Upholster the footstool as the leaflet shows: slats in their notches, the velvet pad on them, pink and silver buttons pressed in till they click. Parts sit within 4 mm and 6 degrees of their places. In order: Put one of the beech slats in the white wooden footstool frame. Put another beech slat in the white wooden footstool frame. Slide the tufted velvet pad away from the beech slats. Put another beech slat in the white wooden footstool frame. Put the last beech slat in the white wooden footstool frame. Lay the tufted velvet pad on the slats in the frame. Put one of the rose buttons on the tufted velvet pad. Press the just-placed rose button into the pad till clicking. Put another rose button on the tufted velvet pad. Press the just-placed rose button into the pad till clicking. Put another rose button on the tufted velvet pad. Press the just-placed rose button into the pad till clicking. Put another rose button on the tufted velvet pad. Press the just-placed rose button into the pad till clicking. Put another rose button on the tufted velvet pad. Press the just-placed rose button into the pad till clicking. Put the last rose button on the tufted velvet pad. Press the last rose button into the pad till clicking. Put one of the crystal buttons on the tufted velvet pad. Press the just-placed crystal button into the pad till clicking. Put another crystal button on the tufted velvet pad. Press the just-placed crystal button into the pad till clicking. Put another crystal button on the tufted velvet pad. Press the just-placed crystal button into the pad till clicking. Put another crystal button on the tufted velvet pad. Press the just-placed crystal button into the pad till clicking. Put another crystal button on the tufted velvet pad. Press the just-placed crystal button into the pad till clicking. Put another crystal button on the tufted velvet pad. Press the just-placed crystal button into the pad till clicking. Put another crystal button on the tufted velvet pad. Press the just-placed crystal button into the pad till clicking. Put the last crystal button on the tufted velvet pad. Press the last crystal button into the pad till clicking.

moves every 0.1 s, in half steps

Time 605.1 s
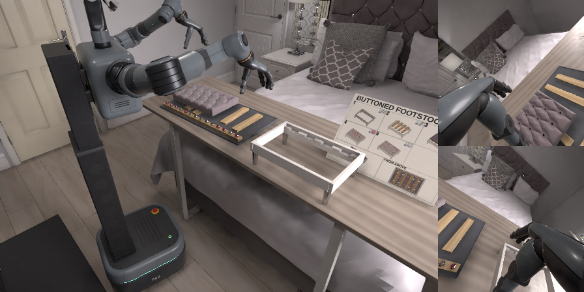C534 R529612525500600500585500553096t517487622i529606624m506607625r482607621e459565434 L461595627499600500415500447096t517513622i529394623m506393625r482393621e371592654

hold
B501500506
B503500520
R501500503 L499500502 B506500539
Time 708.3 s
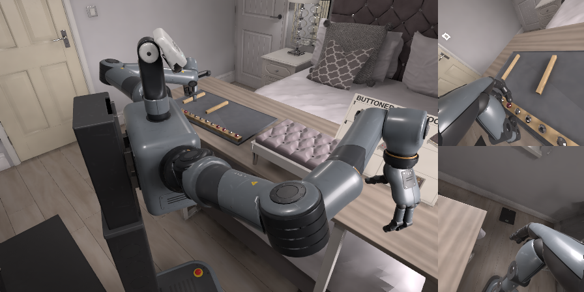C534 R598628381484590541535544417096t517487622i529602625m506607624r482607621e524581326 L456658597507599489528488405015t517476608i526432609m506456575r487460567e385594526

L420514565509512504500e491472480
L420516565509512504500e495474485
L420516565509512504500e501474491
L421516563508510503500e504480498
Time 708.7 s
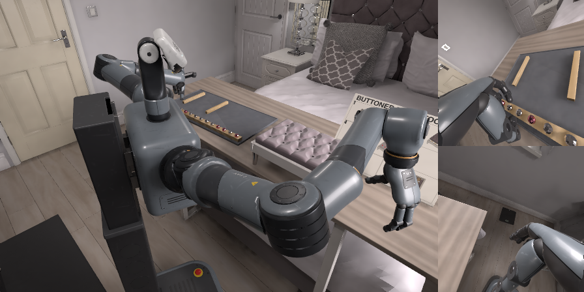C534 R599628381484590541535544417096t517487622i529602625m506607624r482607621e524581326 L438662612503600495519495402015t517476608i526432609m506456575r487460567e384588522

L421516563507510504500
L421518563507508504500e516484513
L423520564506506502500
L424524563
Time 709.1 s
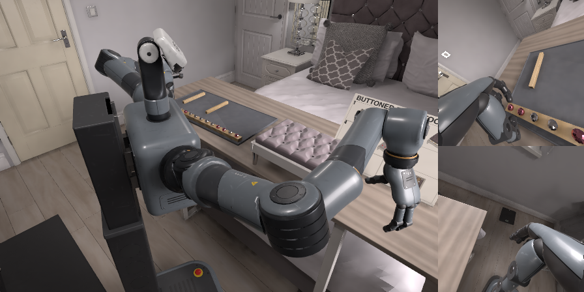C534 R599628381484590541535544417096t517487622i529602625m506607624r482607621e524581326 L421666626500600499512499401015t517476608i526432609m506456575r487460567e387585525

L429528559
L451536542502500501500
L476542523
L492532509
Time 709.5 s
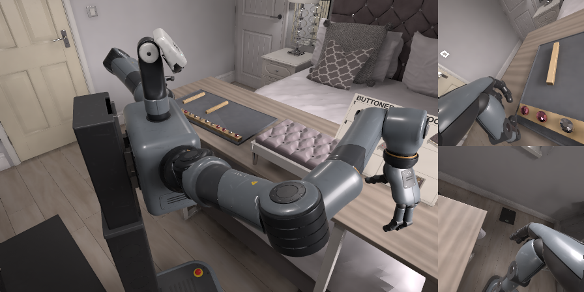C534 R598628381484590541535544417096t517487622i529602625m506607624r482607621e524581326 L409674636500600500512500401015t517476608i526432609m506456575r487460567e393587532

Le512496510
L501502498
L501502498
hold
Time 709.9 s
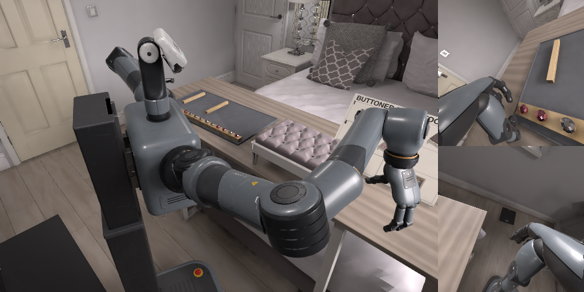C534 R599628381484590541535544417096t517487622i529602625m506607624r482607621e524581326 L409675636500600500512500401015t517476608i526432609m506456575r487460567e395586533

hold
L508502503498500499500
L514504504
L518506505498500499500
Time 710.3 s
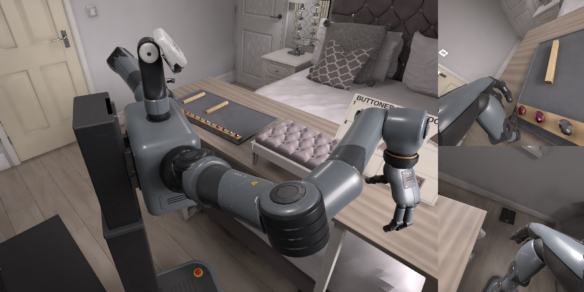C534 R599628381484590541535544417096t517487622i529602625m506607624r482607621e524581326 L411676636501600500512499401015t517476608i526432609m506456575r487460567e396586534

L516510505
L509514504
L504518500
L498522499
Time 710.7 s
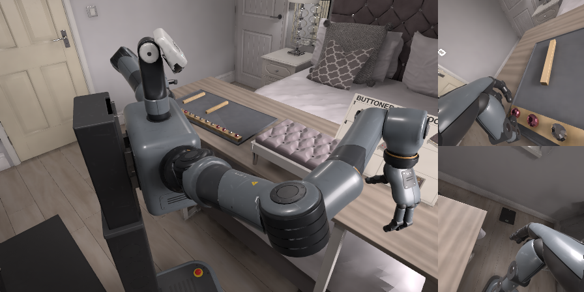C534 R599628381484590541535544417096t517487622i529602625m506607624r482607621e524581326 L413679637501600499512499401015t517476608i526432609m506456575r487460567e398587536

L498524499e520496513
L500522500
L501518498
L502508501
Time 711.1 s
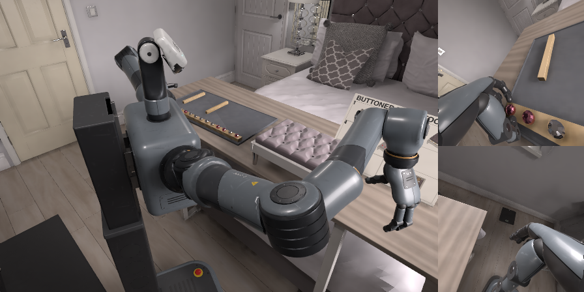C534 R599628381484590541535544417096t517487622i529602625m506607624r482607621e524581326 L413684637501600499512499401015t517476607i526432609m506456575r487460567e401587538

hold
L500504500497500501500
hold
hold
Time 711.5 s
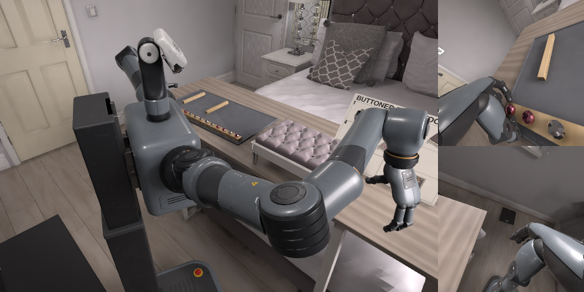C534 R599628381484590541535544417096t517487622i529602625m506607624r482607621e524581326 L413684637501600498513498401015t517476607i526432608m506456575r487460567e402587539

L500502500500500500500t500497501i500502501
Lt500495500i500504500
Li500505500
L500504500i500505500
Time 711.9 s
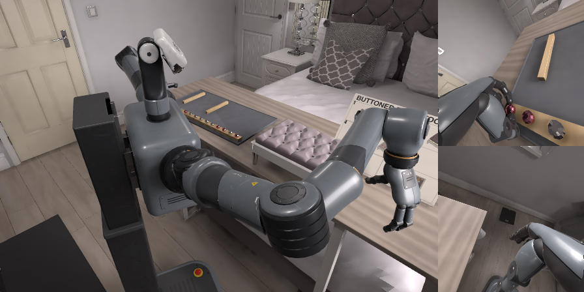C534 R599628381484590541535544417096t517487622i529602625m506607624r482607621e524581326 L413684637501600498513498401009t517472607i526436608m506456575r487460567e402587538

Li500502500
Lt500498500i500499500
Lt500501500i500502500
Lt501498499i500505499m500500497r500500497
L500500500t501496498i500507497
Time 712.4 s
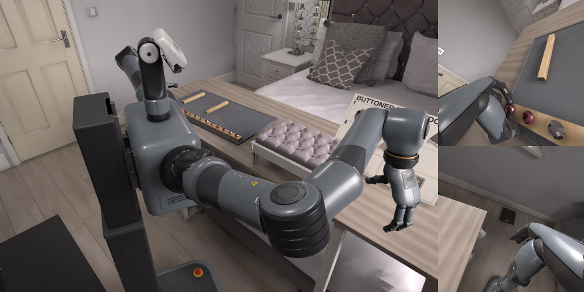C534 R599628381484590541535544417096t517487622i529602625m506607624r482607621e524581326 L413684637501600498513498401007t518471607i525438608m506456573r487460565e402587539

L500486500m500500497r500500497
L502468497t500493498i499507498m500500497r500500497
L514452485m500500497r500500497
L533444474m500500497r500500497
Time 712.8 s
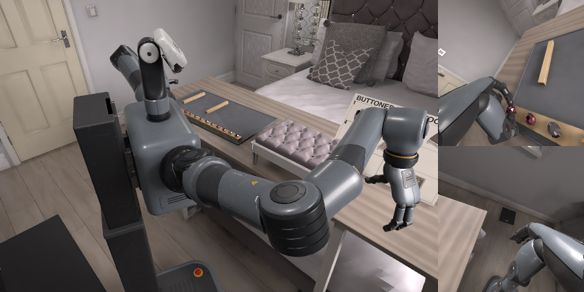C534 R599628381484590541535544417096t517487622i529602625m506607624r482607621e524581326 L415676635501600498512498401006t516470607i525439609m506456569r487460561e398585535

L556450458t502493498i500508496m500500497r500500497
L576462442
L585474436500506500500m500500497r500499497
L586480434498512499500
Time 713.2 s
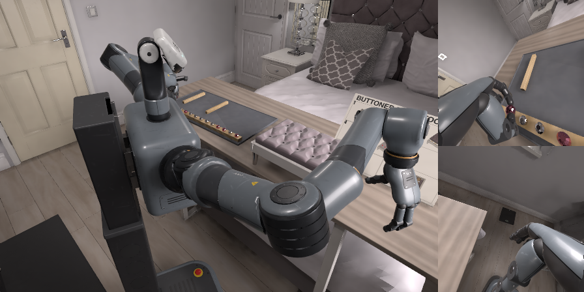C534 R599628381484590541535544417096t517487622i529602625m506607624r482607621e524581326 L432668622500600499509499400006t517470607i525439609m506456566r487459558e392581528

L585482436498516499500m500500497
L586482434498520499500m500499498r500499499e486500484
L586482434498522499500e487502487
L585484436498522499500e493500493
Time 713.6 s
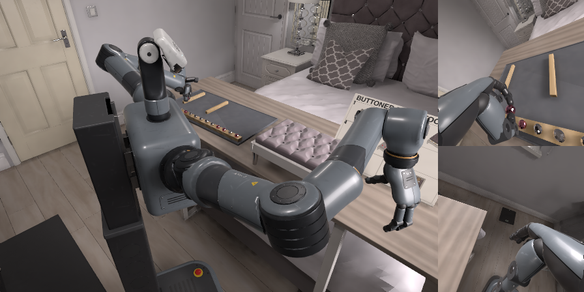C534 R599628381484590541535544417096t517487622i529602625m506607624r482607621e524581326 L450663608500600499494499400007t517470607i525439609m506455564r487458557e389581524

L586484434498522499500e498500499
L586484434498524499500e502500501
L588482433498526499500e504502505
L586482434500526500500e505506510
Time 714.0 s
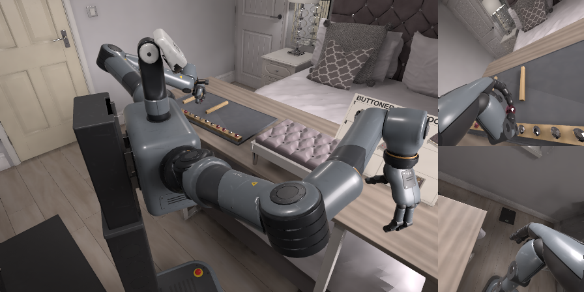C534 R599628381484590541535544417096t517487622i529602625m506607624r482607621e524581326 L469660593500600499476499403007t517470607i525439609m506455564r487458557e389581524

L585482436500526500500
L585482436498526499500
L586482434498528499500
L586482434500528500500
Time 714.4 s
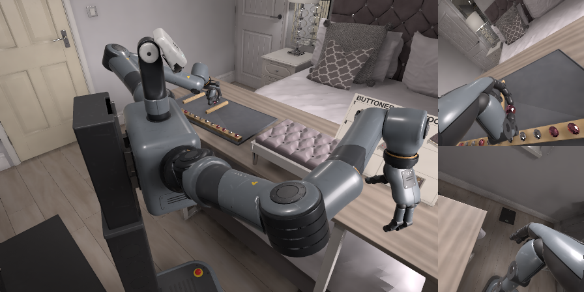C534 R599628381484590541535544417096t517487622i529602625m506607624r482607621e524581326 L488656578500600499456499410007t517470607i525439609m506455564r487458557e392582529

L586482434500528500500
L586482434498528499500
L584482433499526497500
L582482432501526498500
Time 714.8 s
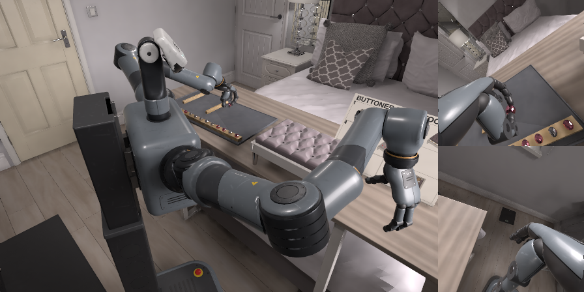C534 R599628381484590541535544417096t517487622i529602625m506607624r482607621e524581326 L506652563500600499439499421007t517470607i525439609m506455564r487458557e400583536

L581482426500526500500
L578484424500526500500
L576484423498526499500
L574482422498524499500
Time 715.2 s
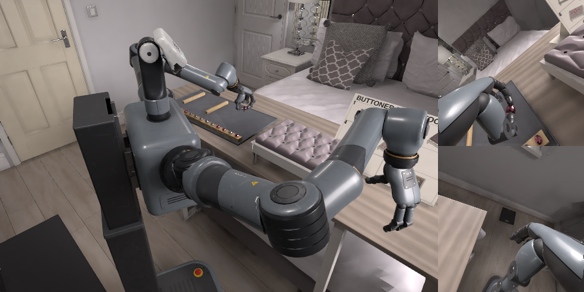C534 R599628381484590541535544417096t517487622i529602625m506607624r482607621e524581326 L523648546500600499424499435007t517470607i525439609m506455564r487458557e413585544

L573484424500522500500
L574484422501522498500
L574484419499520497500e583504518
L573484421498518499500e588500512
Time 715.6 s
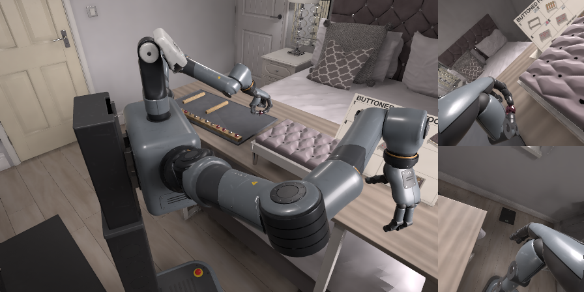C534 R599628381484590541535544417096t517487622i529602625m506607624r482607621e524581326 L539644529500600499415499448007t517470607i525439609m506455564r487458557e430587549

L573486421500516500500e597502505
L571490420501512498500e598506499
L570496421e601506491
L566506428
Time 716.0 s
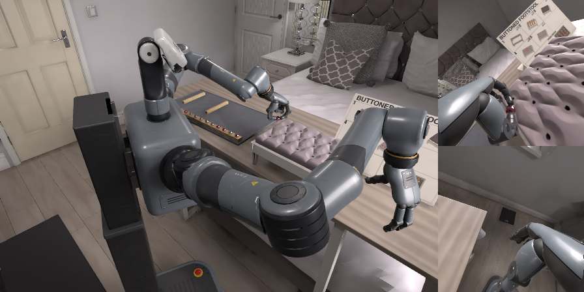C534 R599628381484590541535544417096t517487622i529602625m506607624r482607621e524581326 L555643511500600499411500454007t517470607i525439609m506455564r487458557e452588549

L544524450500502500500
L523536472
L508528491
Lt502493498i499509495r500499500
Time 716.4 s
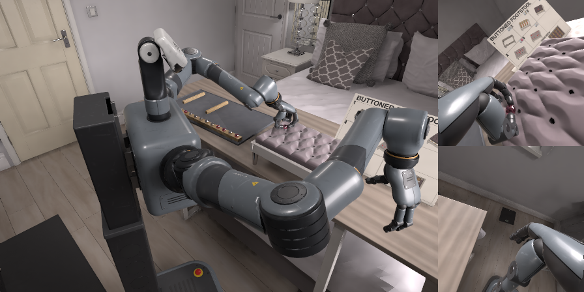C534 R599628381484590541535544417096t517487622i529602625m506607624r482607621e524581326 L560649506499600499411499454007t517470607i525439609m506455564r487458557e463591547

L499500502
hold
hold
L501502498
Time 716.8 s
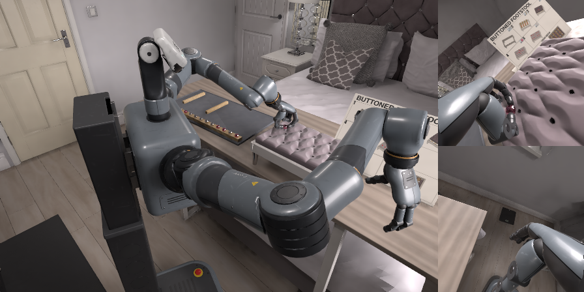C534 R599628381484590541535544417096t517487622i529602625m506607624r482607621e524581326 L560649506500600499411500454007t517470607i525439609m506455564r486457557e463591548

L504504498
L508506498501498498500
L508506498
L504508498
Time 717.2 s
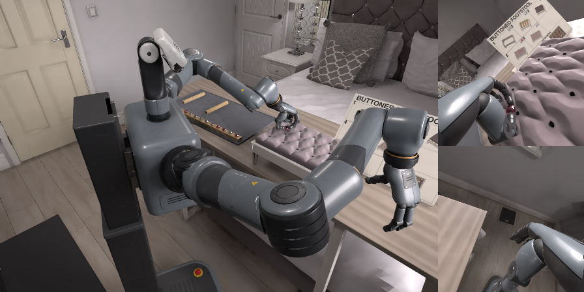C534 R599628381484590541535544417096t517487622i529602625m506607624r482607621e524581326 L561650506500600500411500454007t517470607i525439609m506455564r486457557e464592547

L501510498
L500510500
L499508502
L500506500
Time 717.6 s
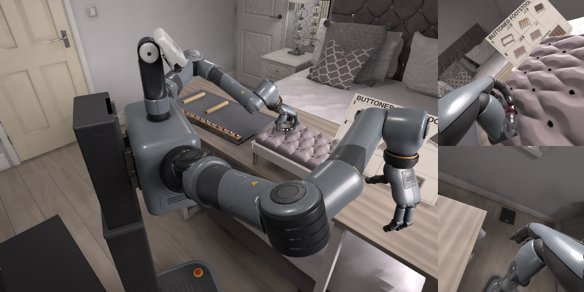C534 R599628381484590541535544417096t517487622i529602625m506607624r482607621e524581326 L561652506500600500411500454007t517470607i525439609m506455564r486457557e465593547

L500506500
L500508500
L498508499
hold
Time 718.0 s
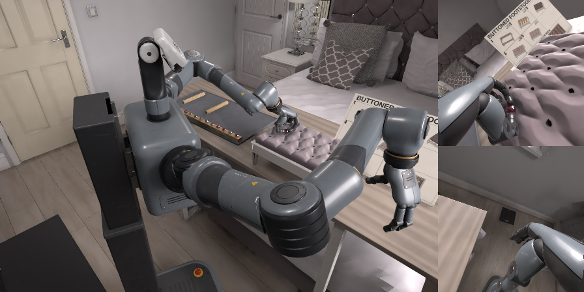C534 R599628381484590541535544417096t517487622i529602625m506607624r482607621e524581326 L561654505501600500411500454007t517470607i525439609m506455564r486457557e465594547

hold
hold
L500502500t501497500i500504498
Lt500501500i500500501
L499504502i500499500
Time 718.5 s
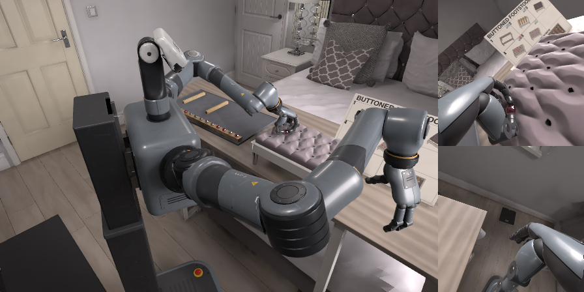C534 R599628381484590541535544417096t517487622i529602625m506607624r482607621e524581326 L561654505500600500411500454008t517471608i525439609m506455564r486457557e465594547

Lt500502500i500498500
Lt500502500i500498499
L500498500t500503500i500496500
L500488500t500504500i500495500m500501505r500502504
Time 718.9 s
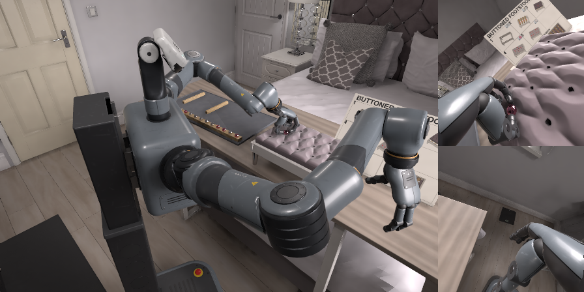C534 R599628381484590541535544417096t517487622i529602625m506607624r482607621e524581326 L561654505500600500411500454012t517474608i525436609m506455564r486457557e465594547

L502480501t500502500m500502507r500503506
L508482505m500501508r500502507
L518488512m500500506r500501506
L524498515r500500504
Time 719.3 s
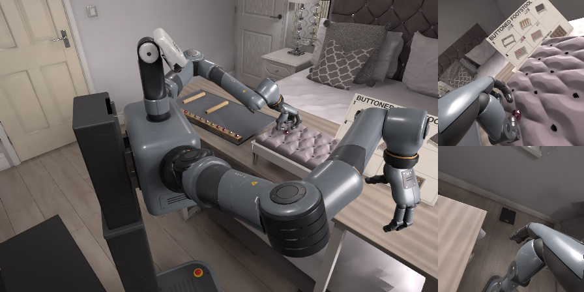C534 R598628381484590541535544417096t517487622i529602625m506607624r482607621e524581326 L563651507500600500411500454015t517476608i526432609m506457572r487460564e465593547

L521506516m500500502e510498495
L511516509
L503522502m500500501
L499522502
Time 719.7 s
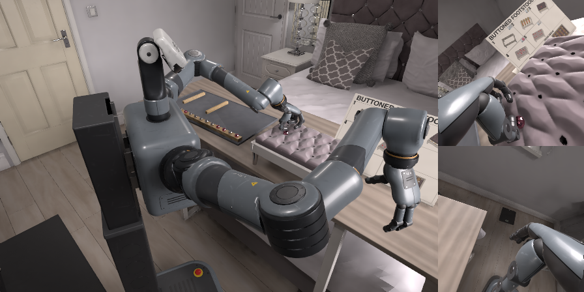C534 R598628381484590541535544417096t517487622i529602625m506607624r482607621e524581326 L566652508501600500411501454014t517475607i526432609m506457574r487460566e467593546

Lt501500501
L502520504501500503500t501501502
hold
Lt501502503
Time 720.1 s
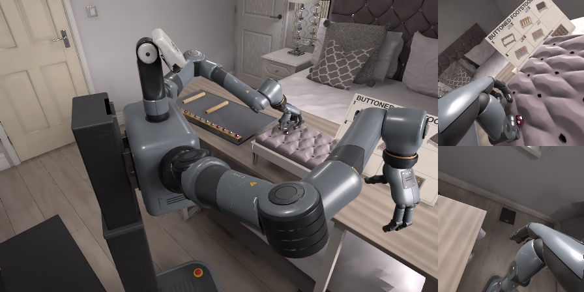C534 R598628381484590541535544417096t517487622i529602625m506607624r482607621e524581326 L566652508500600500411500454014t517475606i526432609m506456575r487460566e467593546

L502516504
L502498504
L497478508t501502503
L474464526t500502502
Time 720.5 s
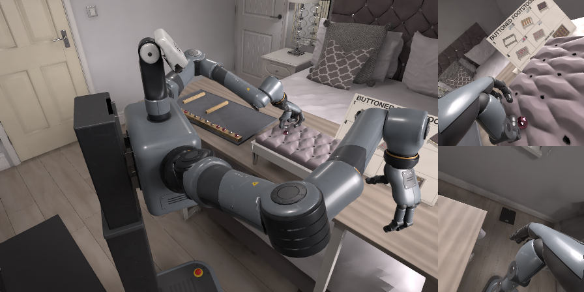C534 R599629381484590541535544417096t517487622i529602625m506607624r482607621e524581326 L565649510499600500411499454016t518476609i526432609m506456575r487460566e466593546

L445462548t499500500
L427476562501498498500t499499499
L420494572500494500500
L421506575499490502500t500499499e397488508
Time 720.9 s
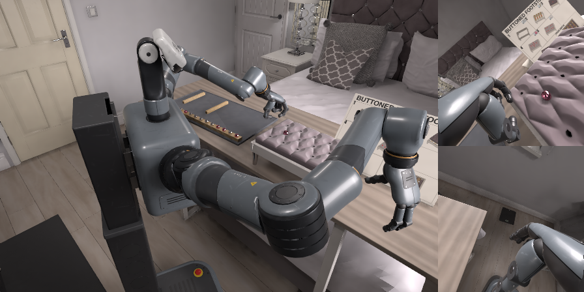C534 R598628381484590541535544417096t517487622i529602625m506607624r482607621e524581326 L549645524501600500413501451015t517476608i526432609m506456575r487460566e447590550

L423510574499484502500e404484497
L422512573500480500500
L420510572500480500500
L417512573499478502500
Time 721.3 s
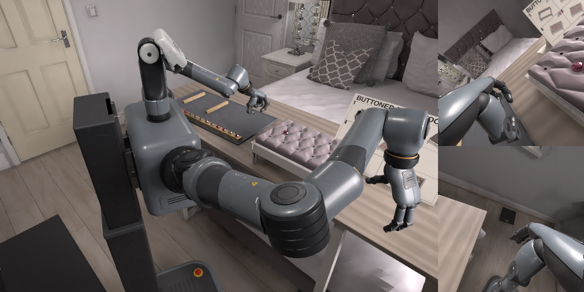C534 R599628381484590541535544417096t517487622i529602625m506607624r482607621e524581326 L534648538501600500419501441015t517475608i526432609m506456575r487460566e426587549

L419514574499476502500
L422516573502476501500
L420514572502474501500
L419514569499474502500
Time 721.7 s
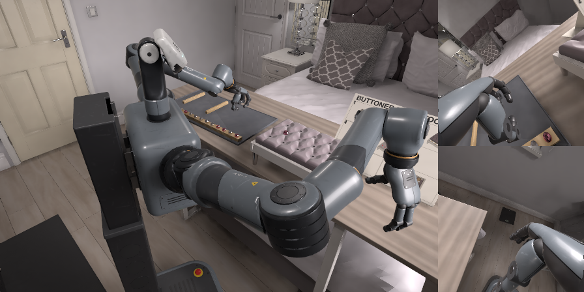C534 R599628381484590541535544417096t517487622i529602625m506607624r482607621e524581326 L514651557500600500434500425015t517475608i526432609m506456575r487460566e409585542

L418514571499472502500
L417514570500472500500
L413516568502472501500e452494464
L413516565501472503500
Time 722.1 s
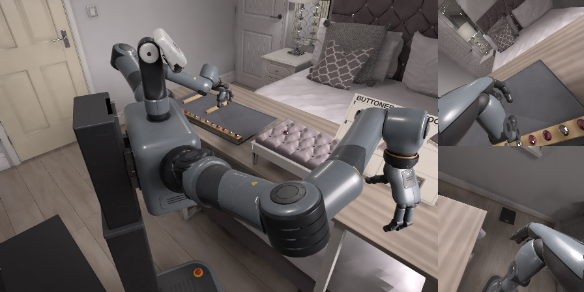C534 R599628381484590541535544417096t517487622i529602625m506607624r482607621e524581326 L496655572500600500451500413015t517475608i526432609m506456575r487460566e398583534

L413514565500472500500
L411516564500472500500
L414516563502472501500
L414516563501472503500
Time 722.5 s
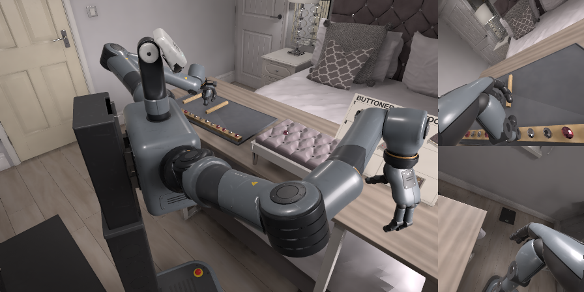C534 R599628381484590541535544417096t517487622i529602625m506607624r482607621e524581326 L477658586500600500471500404015t517475608i526432609m506456575r487460566e391581527

L414514563500472500500e481502481
L411514564500474500500
L412516562500476500500
L412516562502476501500
